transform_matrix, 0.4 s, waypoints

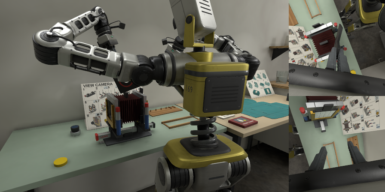R 318 24 368, 34 33 -88, 88 23 42, 54. L 239 293 418, -4 -38 -93, -93 35 -10, 5. Base. Camera -550 344 450, 95 -21 -24, -22 -98 -1
right matrix: -0.339 0.879 0.336 0.318 0.917 0.229 0.327 0.024 0.210 0.419 -0.884 0.368; gripper: 0.054
left matrix: -0.360 -0.932 -0.041 0.239 -0.858 0.348 -0.378 0.293 0.366 -0.100 -0.925 0.418; gripper: 0.005
base: 0.000 0.000 0.000

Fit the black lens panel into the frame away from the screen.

right matrix: 0.272 0.908 0.319 0.319 0.905 -0.353 0.235 -0.018 0.326 0.225 -0.918 0.368
left matrix: -0.818 -0.575 -0.019 0.265 -0.567 0.811 -0.145 0.318 0.099 -0.108 -0.989 0.428; gripper: 0.000
